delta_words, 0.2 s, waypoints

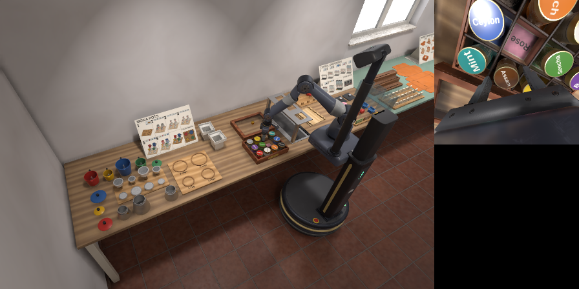R 390 1443 1499, 0 100 0, -30 0 -95, 72. Base. Camera 1510, 1 72 70, 100 -1 0

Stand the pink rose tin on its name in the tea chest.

R up 7 near 1 tipaway 0 B500500500
